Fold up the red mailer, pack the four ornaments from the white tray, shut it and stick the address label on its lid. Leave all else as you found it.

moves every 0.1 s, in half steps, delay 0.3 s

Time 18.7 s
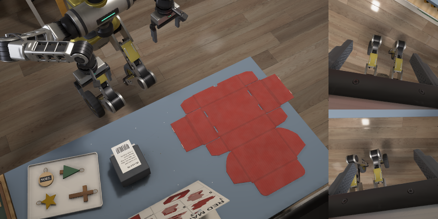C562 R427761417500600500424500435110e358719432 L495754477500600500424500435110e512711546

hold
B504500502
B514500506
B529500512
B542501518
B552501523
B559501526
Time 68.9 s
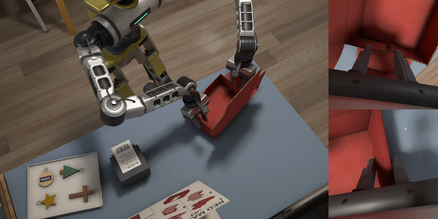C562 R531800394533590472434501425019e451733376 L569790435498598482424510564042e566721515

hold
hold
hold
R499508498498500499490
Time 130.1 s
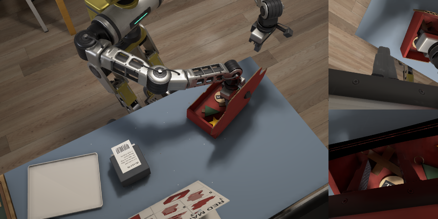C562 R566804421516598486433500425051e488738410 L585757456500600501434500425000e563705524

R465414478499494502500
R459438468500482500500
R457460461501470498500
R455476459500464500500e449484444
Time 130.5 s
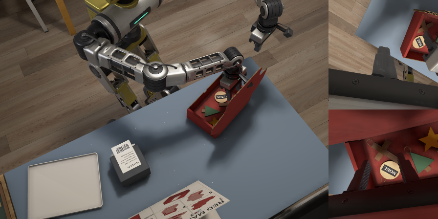C562 R563785421516598486434500425051e486728406 L585757456500600501434500425000e564705524

R453480458500462500500e446486448 L499500496
R453482458498462499500e442494449 L491496481
R453482458501464498493e442496453 L478490459502500501500
R453484458500464500500 L467486433501500502500
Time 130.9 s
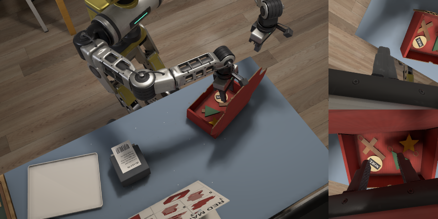C562 R554774413519598489449500414051e476722394 L585757456500600501434500425000e563705524

R454482456500464500500 L459484414503500503500
R454482456498464499500 L457482409503500503500
R452482458498464499500 L460484412501500502500e463498409
R453482458500464500500 L478494430501500502500e464504420
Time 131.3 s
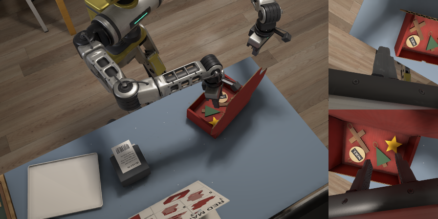C562 R544771404522597494475500403044e463721384 L581755448499600501434500425000e562704516

R453482458501464498500 L496504445
R453484458499464498500 L510520465
R453482458498464499500 L511530482
R453478458500464500500 L499524504
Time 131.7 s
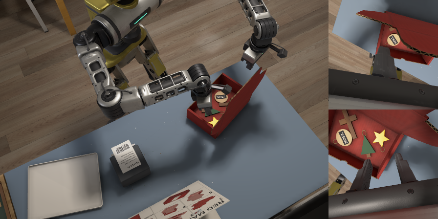C562 R532766394524597501505500400044e448722376 L574752428496600504434500425000e553705493

R460474458500464500500 L480512521
R478468459498464499500 L463518537
R503458466498464499500e509482505 L454524545e525486559
R529456477500464500500e538476513 L455532544502502501500e519488551
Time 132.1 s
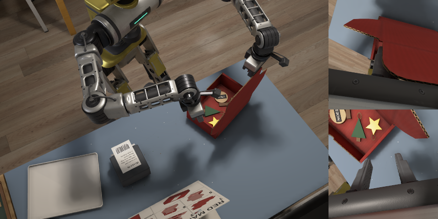C562 R522761385524597507531499405044e438723373 L574756426497600503434500425000e554707494

R547462486500464500500 L463540537501500498500
R556474486499464498500 L471550531498500493500
R553484479499466498500 L479562525493500488500
R544496477498474499500 L487570517488500482500
